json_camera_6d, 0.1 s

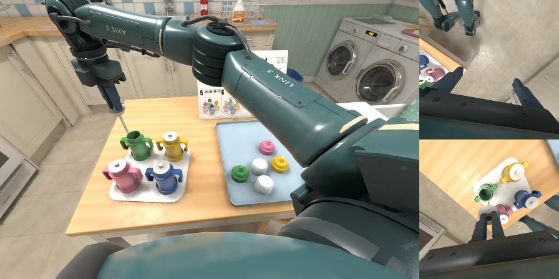R -268 -99 480, 0 70 71, 91 29 -29, 12. L -429 160 57, 0 71 71, -85 37 -37, 110. Base. Head -32 45. Camera 525, 0 -71 -71
{"right": {"position": [-0.268, -0.099, 0.480], "rotation": [0.413, -0.647, 0.641, 0.911, 0.294, -0.290], "gripper": 0.012}, "left": {"position": [-0.429, 0.160, 0.057], "rotation": [0.526, 0.602, -0.601, -0.850, 0.372, -0.372], "gripper": 0.110}, "base": [0.000, 0.000, 0.000], "head": [-0.554, 0.787]}

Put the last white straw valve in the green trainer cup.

{"right": {"position": [-0.267, -0.099, 0.479], "rotation": [0.413, -0.648, 0.640, 0.911, 0.294, -0.290], "gripper": 0.000}, "left": {"position": [-0.428, 0.160, 0.056], "rotation": [0.526, 0.603, -0.600, -0.850, 0.372, -0.372], "gripper": 0.110}, "base": [0.014, 0.025, -0.053], "head": [-0.554, 0.787]}
